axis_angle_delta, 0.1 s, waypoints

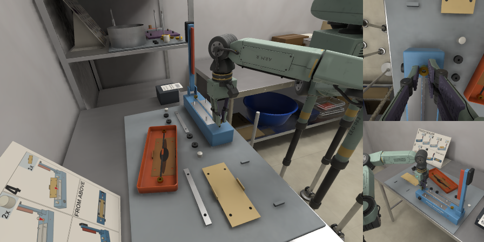R 617 115 915, -1 4 -100, 96 28 0, 16. Base. Camera 749 674 1281, 2 -84 -55, -100 2 -6

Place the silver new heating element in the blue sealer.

position: 0.0 0.0 -1.6; rotation: -0.77 0.23 -0.59 0.7; gripper: 0.0
base: 0.0 0.0 0.0
